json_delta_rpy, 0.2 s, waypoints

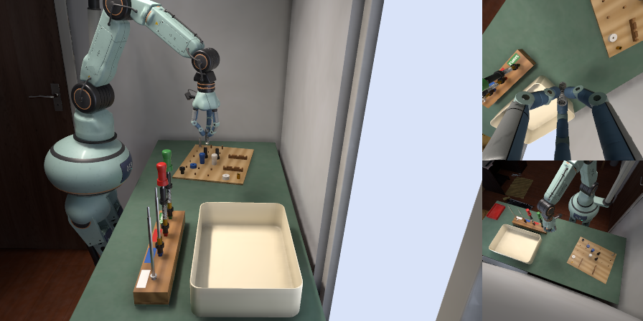R 442 -174 314, 1 1 -100, 94 34 1, 10, tips 0 -13 146, 10 6 146, -13 7 147. Base. Camera 527 -1444 776, 3 91 -41, 100 -2 3

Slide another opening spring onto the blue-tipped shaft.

{"arm": {"position": {"x": -5.4, "y": -53.9, "z": 7.9}, "rotation": {"roll": -0.5, "pitch": 0.1, "yaw": 0.0}, "grip": 0.00, "thumb": {"thumb_x": 0.0, "thumb_y": 4.5, "thumb_z": -2.1}, "index": {"index_x": -5.2, "index_y": -2.8, "index_z": -3.0}, "middle": {"middle_x": 7.9, "middle_y": -3.3, "middle_z": -3.2}}}
